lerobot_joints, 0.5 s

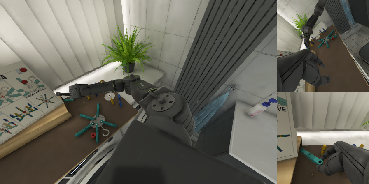R joints 57 41 -67 87 25 -66 110, 665 -227 85, 38 33 -87, 65 -76 -1, 4, tips 13 28 105, 13 53 105, 5 37 55, -8 34 49, -18 34 45. L joints 106 54 -111 87 135 -65 -69, 524 219 204, 0 -1 -100, -1 100 -1, 14, tips 12 -21 104, 12 -58 105, 6 -36 62, -8 -34 55, -18 -33 50. Torso joints 803. Base. Head -63 47. Camera 92 -71 584, 31 -61 -73, -89 -46 0
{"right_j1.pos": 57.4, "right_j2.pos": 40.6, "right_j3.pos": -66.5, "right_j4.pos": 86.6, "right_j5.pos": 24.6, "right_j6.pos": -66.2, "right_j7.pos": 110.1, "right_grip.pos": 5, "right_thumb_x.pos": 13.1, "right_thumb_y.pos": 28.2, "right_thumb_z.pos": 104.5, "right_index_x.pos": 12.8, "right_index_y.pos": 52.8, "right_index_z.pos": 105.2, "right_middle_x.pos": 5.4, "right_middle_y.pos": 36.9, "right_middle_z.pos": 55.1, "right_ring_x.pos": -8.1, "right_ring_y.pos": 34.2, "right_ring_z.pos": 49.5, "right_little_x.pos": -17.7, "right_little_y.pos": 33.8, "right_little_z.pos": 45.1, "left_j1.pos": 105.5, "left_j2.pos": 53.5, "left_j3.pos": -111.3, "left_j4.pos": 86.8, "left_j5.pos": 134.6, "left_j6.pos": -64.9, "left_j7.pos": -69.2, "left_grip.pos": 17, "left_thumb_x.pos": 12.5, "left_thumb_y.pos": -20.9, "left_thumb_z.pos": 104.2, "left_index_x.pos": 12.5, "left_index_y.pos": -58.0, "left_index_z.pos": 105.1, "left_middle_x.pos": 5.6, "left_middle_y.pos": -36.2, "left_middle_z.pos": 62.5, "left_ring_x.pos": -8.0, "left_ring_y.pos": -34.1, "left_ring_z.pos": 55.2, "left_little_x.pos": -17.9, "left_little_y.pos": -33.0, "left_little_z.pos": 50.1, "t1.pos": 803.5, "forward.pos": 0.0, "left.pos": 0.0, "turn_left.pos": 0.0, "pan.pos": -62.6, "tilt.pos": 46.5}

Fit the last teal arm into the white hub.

{"right_j1.pos": 54.4, "right_j2.pos": 49.1, "right_j3.pos": -67.3, "right_j4.pos": 110.3, "right_j5.pos": 23.7, "right_j6.pos": -74.7, "right_j7.pos": 114.7, "right_grip.pos": 0, "right_thumb_x.pos": 13.1, "right_thumb_y.pos": 36.3, "right_thumb_z.pos": 101.5, "right_index_x.pos": 13.8, "right_index_y.pos": 43.8, "right_index_z.pos": 102.2, "right_middle_x.pos": 5.5, "right_middle_y.pos": 37.9, "right_middle_z.pos": 54.1, "right_ring_x.pos": -8.2, "right_ring_y.pos": 34.5, "right_ring_z.pos": 48.9, "right_little_x.pos": -17.7, "right_little_y.pos": 34.8, "right_little_z.pos": 44.1, "left_j1.pos": 105.5, "left_j2.pos": 53.6, "left_j3.pos": -111.3, "left_j4.pos": 86.8, "left_j5.pos": 134.6, "left_j6.pos": -64.9, "left_j7.pos": -69.3, "left_grip.pos": 17, "left_thumb_x.pos": 12.5, "left_thumb_y.pos": -21.3, "left_thumb_z.pos": 104.2, "left_index_x.pos": 12.4, "left_index_y.pos": -57.8, "left_index_z.pos": 105.1, "left_middle_x.pos": 5.6, "left_middle_y.pos": -36.3, "left_middle_z.pos": 62.7, "left_ring_x.pos": -8.1, "left_ring_y.pos": -33.9, "left_ring_z.pos": 54.5, "left_little_x.pos": -17.8, "left_little_y.pos": -33.1, "left_little_z.pos": 50.2, "t1.pos": 803.5, "forward.pos": -0.1, "left.pos": 0.0, "turn_left.pos": 0.0, "pan.pos": -62.5, "tilt.pos": 46.5}
